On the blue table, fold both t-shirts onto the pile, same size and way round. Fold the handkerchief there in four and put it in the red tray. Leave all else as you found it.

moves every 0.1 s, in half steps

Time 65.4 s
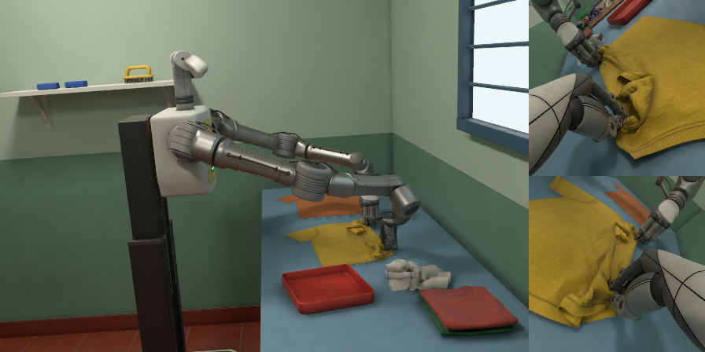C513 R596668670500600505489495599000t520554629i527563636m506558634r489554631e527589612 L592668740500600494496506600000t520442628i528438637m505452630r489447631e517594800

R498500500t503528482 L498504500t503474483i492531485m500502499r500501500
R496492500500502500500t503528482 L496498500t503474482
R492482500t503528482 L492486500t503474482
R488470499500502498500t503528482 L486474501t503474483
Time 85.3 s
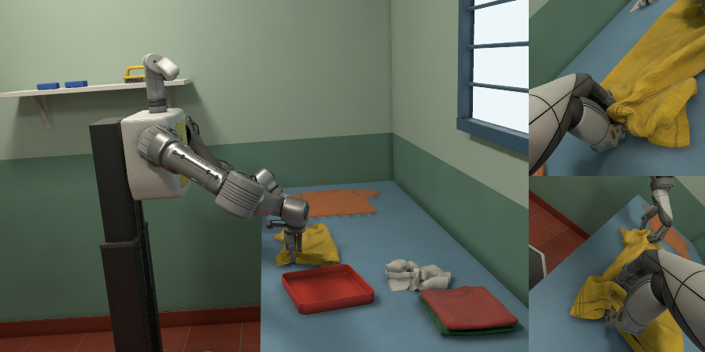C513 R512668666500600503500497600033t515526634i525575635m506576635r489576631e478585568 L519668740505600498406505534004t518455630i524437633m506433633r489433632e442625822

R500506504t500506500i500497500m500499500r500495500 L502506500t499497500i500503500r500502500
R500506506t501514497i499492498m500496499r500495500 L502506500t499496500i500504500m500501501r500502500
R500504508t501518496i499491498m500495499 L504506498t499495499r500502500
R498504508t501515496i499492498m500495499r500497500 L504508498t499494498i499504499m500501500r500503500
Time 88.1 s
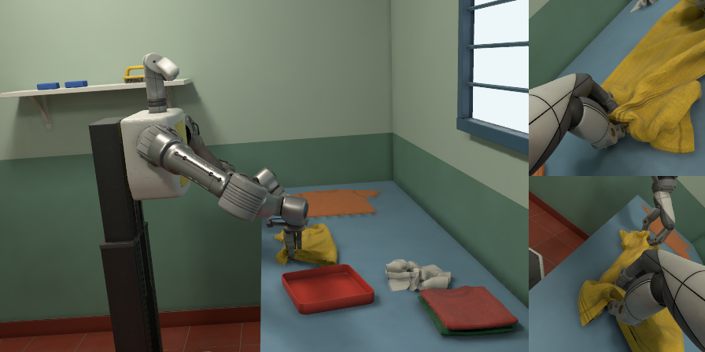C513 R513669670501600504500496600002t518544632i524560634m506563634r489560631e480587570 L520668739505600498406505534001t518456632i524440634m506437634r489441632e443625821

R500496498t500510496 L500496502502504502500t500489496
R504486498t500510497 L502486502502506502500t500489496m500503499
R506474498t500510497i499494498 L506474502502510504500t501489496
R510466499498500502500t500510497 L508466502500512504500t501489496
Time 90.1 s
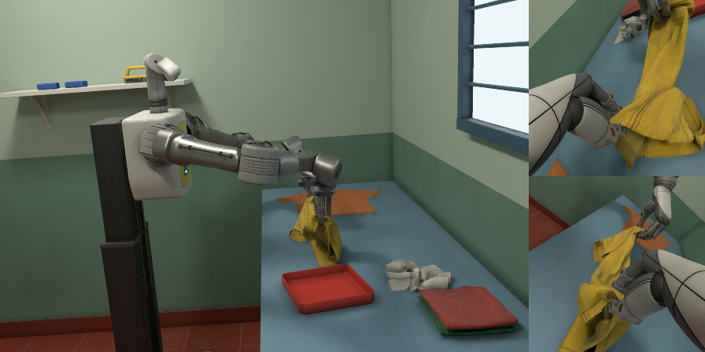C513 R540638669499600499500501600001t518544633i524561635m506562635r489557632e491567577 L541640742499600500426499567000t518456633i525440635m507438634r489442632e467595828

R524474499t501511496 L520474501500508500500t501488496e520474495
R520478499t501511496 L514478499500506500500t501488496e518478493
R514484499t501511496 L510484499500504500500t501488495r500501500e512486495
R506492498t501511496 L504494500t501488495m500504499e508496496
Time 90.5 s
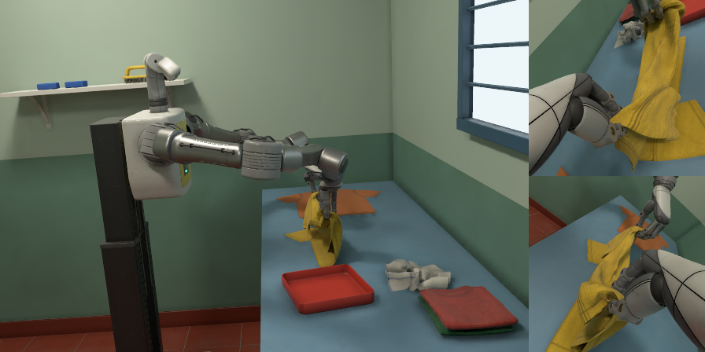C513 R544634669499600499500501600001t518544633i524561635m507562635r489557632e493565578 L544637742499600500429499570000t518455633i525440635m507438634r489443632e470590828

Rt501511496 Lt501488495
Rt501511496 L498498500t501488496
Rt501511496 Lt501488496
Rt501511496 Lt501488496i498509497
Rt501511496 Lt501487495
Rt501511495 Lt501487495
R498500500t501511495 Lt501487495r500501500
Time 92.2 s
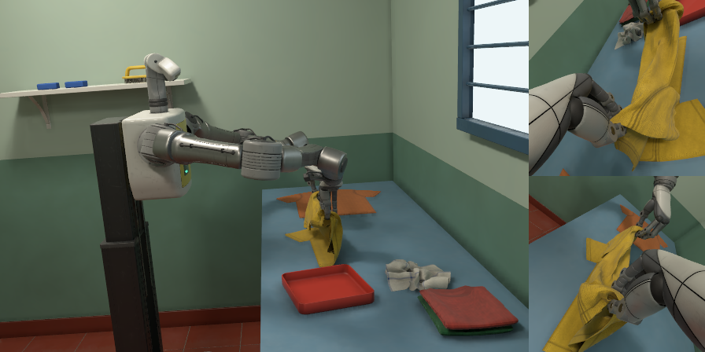C513 R545634669503600499500501600001t518544633i524561635m507562635r489557632e492565578 L545637743502600500430501571000t518455633i525440635m507438635r489444631e469590828

R496496498501500480500t501511496 L498494498501504484500t501487495
R498496498499500478500t501511496 L498494500501504480500t501487495
R498496498500500474500t501511496 L498494500501504476500t501487495
R498496498500500472500t501511496 L498494500501504476500t501487495
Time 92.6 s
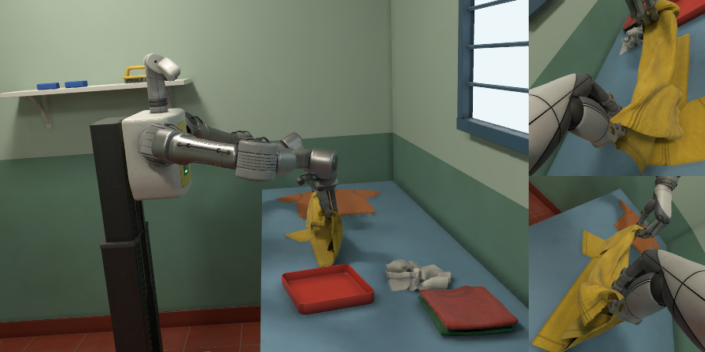C513 R545634669519598499500501600001t518544633i524561635m507562635r489557632e489564574 L545635742516599501432510573000t518455633i525440635m507438635r489444631e466593830

R496498500500500472500t501511496 L498494500501506476500t501487495
R498498498502500474500t501511496 L498494500503506476500t501487495
R496498498502500474500t501511495 L500494500503506476500t501487495
R498496500500500472500t501511495 L500496500501504476500t501487495
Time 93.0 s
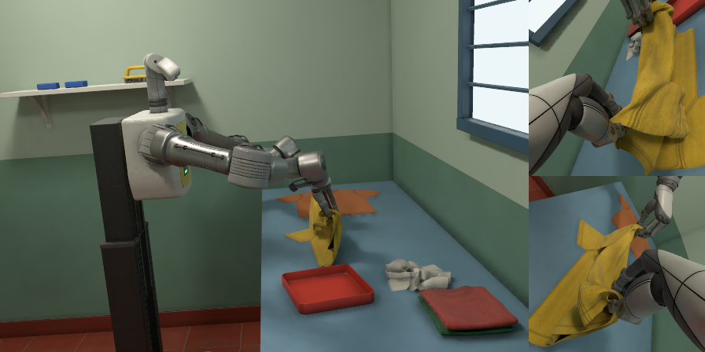C513 R546633669537593500500500600001t518545633i524561635m507562635r489557632e485569570 L546634743533594502438520576000t518455633i525439635m507438635r489444631e461598831

R498498500500500472500t501511496 L498496498501504476500t501487495
R498498500500500472500t501511496 L498496500501506476500t501487495
R498498498500500472500t500511496 L500494500501506476500t501487495
R498498498500500472500t501511496 L500496500501504478500t501487495
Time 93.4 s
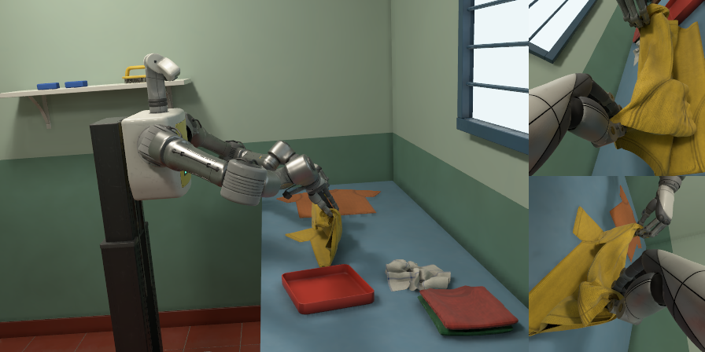C513 R547632669555584500500500600000t518545632i524561635m507562635r489557632e480578567 L547633743549587502445529578000t518455633i525439635m507438635r489444631e455604831

R498498498500500472500t501511496 L500496500501504478500t501487495
R498498498502500472500t500511496 L500496500501506476500t501487495
R498498500502500472500t500511496 L500496500501506476500t501487495m499504498
R498500500499500476500t500511496 L500496500501504478500t501488495
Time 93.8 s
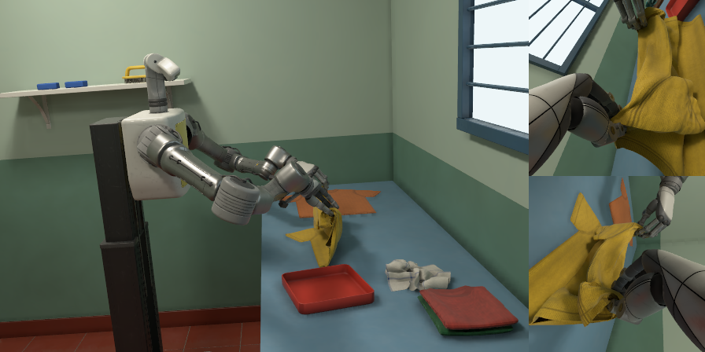C513 R547632668570571500500499600000t518545632i524561635m507561635r489557632e474589566 L548632743562578501454536581000t518455633i525439635m507438635r489444631e450611830

R500500500499500478500t500511496 L500496500501504482500t501488495
R500500500499500484500t501511496 L500498500501504486500t501488495i498510496
R498500500501500488500t501511496 L498498500501502490500t501488495m500504499
Rt501511496 Lt501488495
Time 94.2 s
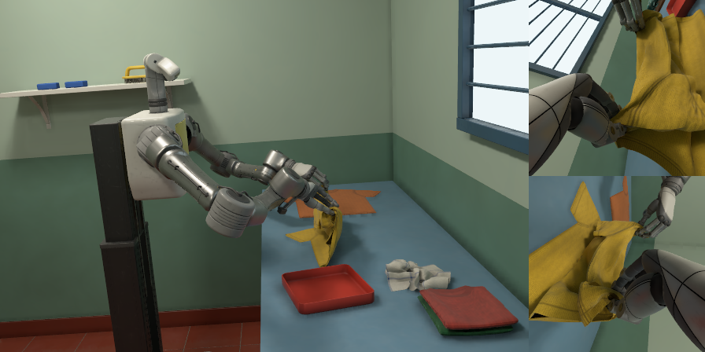C513 R548631668578562500500500600000t518545633i524561635m507561635r489557632e470596566 L549631743570571500460540582000t518455633i524439635m506439634r489444631e446615828

Rt501511496 Lt501488495
Rt501511496 Lt501487495
Rt501511495i499492497 Lt501487495
Rt501511495 Lt501487495
Rt501511496 Lt501487495
Rt500511496 Lt501487495
Rt500511496 Lt501487495
Rt500511496 Lt501487495
Rt500511496 Lt501487495
R494502500t500511496 L494502500t501487495
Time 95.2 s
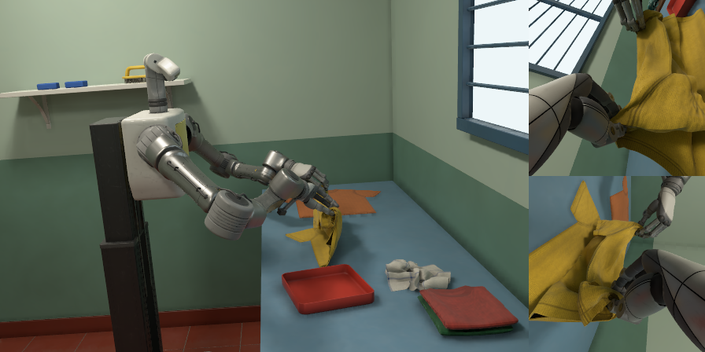C513 R548632668579561500500499600000t518545632i525561635m507561635r489557632e470597566 L549631743571571500460541582000t518455633i524439635m506439635r489444631e445616828

R488506499t500511496 L488506499502500498500t501487495
R478514501498500498500t501511496r500499500 L480512501502502498500t501487495
R472520500t501511496 L474518500502502498500t501487495
R468524500500500496500t501511495 L468522500502502498500t501487495
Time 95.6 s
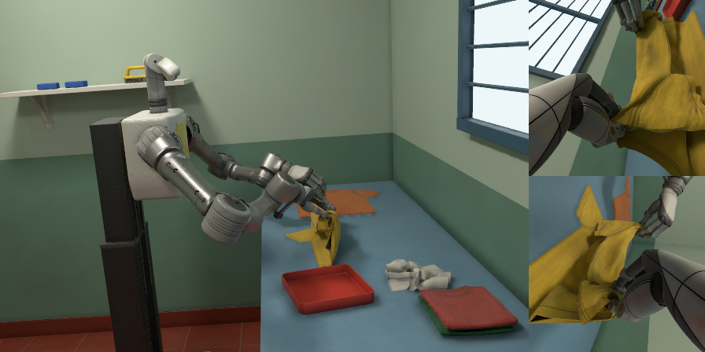C513 R544635668579561500500500600000t518545633i525561635m506561635r489557632e467600566 L545634743571570500461540583000t518455633i524439635m506439635r489444631e442618828

R466526500t501511495 L466526500504502498500t501487495
R464530500500500498500t501511495 L464526500504504498500t501487495
R464530500498500498500t500511496 L464528500t501487495
R464530500t500511496 L466530500502504500500t501487495
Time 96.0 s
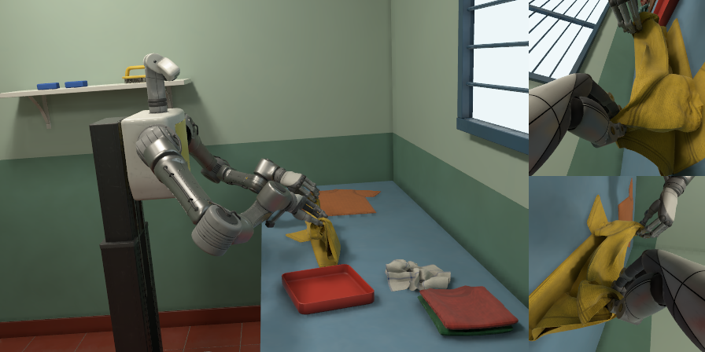C513 R537641668581559500500500600000t518545632i525561635m506561635r489556632e461607565 L538640743572569500463538585000t518455633i524439635m506439635r489444631e435621828

R464530502t500511496 L466530500504504502500t501487495
R466532502t501511496 L466528498t501487495
R466532500t501511496 L466530498504502500500t501487495
R466530498t501511496 L466530498504504500500t501487495
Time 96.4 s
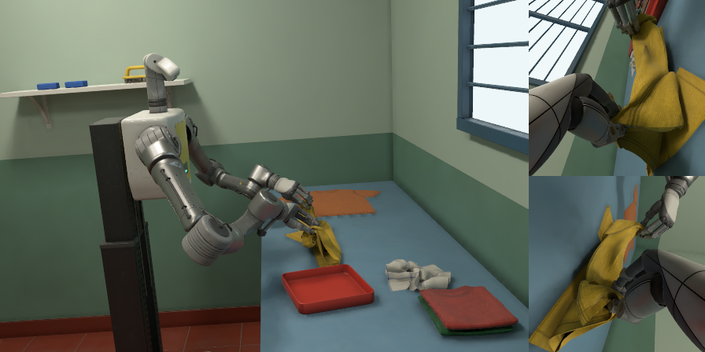C513 R530648668581559500500501600000t518545632i525561635m506561635r489556632e454613565 L531647742572570500465536586000t518455633i524439635m506439635r489444631e428624828

R466530500t500511496 L466530498504504502500t501487495
R466530502t500511496 L466530500504504502500t501487495
R464530500t500511496 L466530500t501487495
R464528500500500502500t500511496 L466530500504504502500t501487495
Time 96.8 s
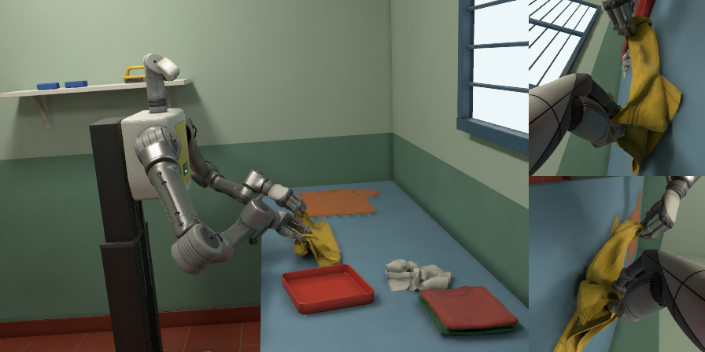C513 R523654668581559500500501600000t518545633i525561635m506561635r489556632e446619566 L524653742571570500467534588000t518455633i524439635m506439635r489444631e422625828

R464528500500500504500t500511496 L466528498504504504500t501487495
R466528500500500506500t500511496 L466528498504504504500t501487495
R466526500500500506500t500511495i499491497 L464528498502502504500t501487495
R468522498502500506500t500511495 L466524498502502504500t501487495
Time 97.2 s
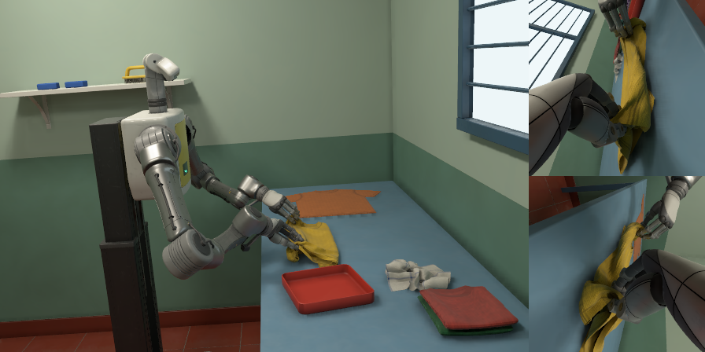C513 R516661668578562499500501600000t518546633i525561635m506561635r489556632e441622566 L517660742569572500468531590000t518455633i524439635m506439635r489444631e416626828

R470520498t500511495 L470520498504502504500t501487495
R478516499500500504500t500511496 L478516501t501487495
R484510501t500511496 L486512501502502502500t501487495
Rt501511496 L492506500t501487495
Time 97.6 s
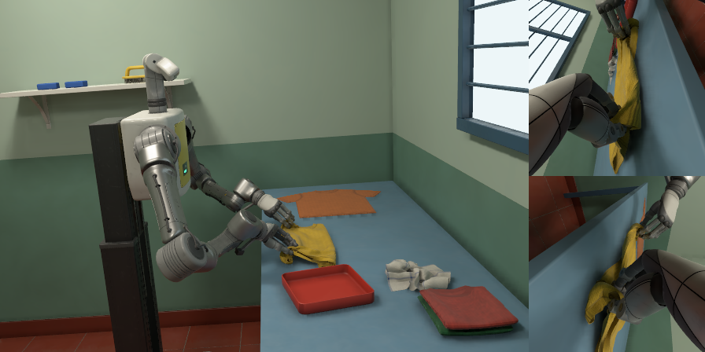C513 R511664668577564500500500600000t518545632i525560635m506561635r489556632e437623566 L512664742567574501468528591000t518455633i524439635m506439635r489444631e413626828

R496500500t501511496 Lt501487495
Rt501511496 Lt501487495
Rt501511496 Lt501487495
Rt500510496i498492497 Lt501488496
R498498496500500502500t499501499i499500499m500503500r499508501 L498496502500500502500t499497498i500502498m500497499r500493501
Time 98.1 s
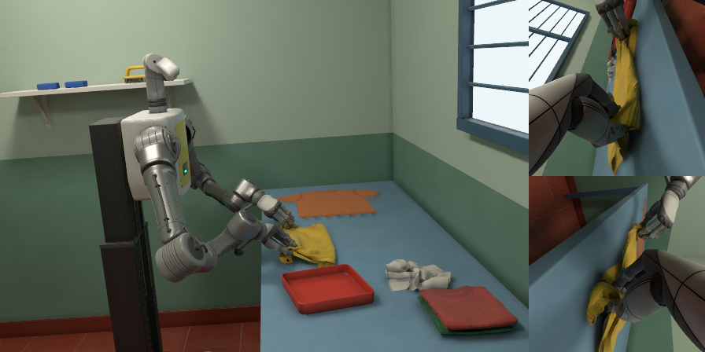C513 R511664668577564500500500600000t518545632i525560635m506561635r489557632e437623566 L512664742567574500468528591000t518455633i524439635m506439635r489444632e413626828

R498498494t497483502i500515501m500516501r500517501 L498496504t497514501i501488500m500486501r500481501
R498498494500500502500t495471502i500525501m500520501r500528500 L498498506500500502500t496526501i501479500m500480500r500475500
R498498494500500504500t495472502i500524501m500518501r500521499 L498498506500500504500t495527502i500478501m500482501r500483499
R498498494m500513500r500514499 L498498504500500504500t497517500m500489500r500489499
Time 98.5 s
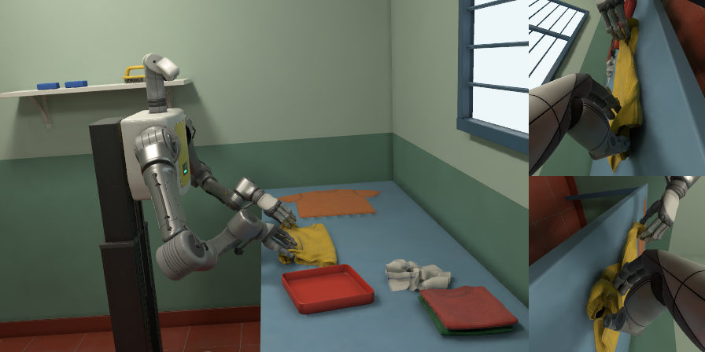C513 R511664667575566500500501600048t513519635i525584636m507581636r489583632e438621564 L512664743565576500468527591044t514479634i525419636m506419635r489421632e414624829

R500498494500500502500t499493499r500506499 L498498504i500495500r500494499
R498496494502500504500i500501500 L496496504500500502500r500496500
R498496494 L496496504500500504500
R498496492500500502500 L498498504500500504500
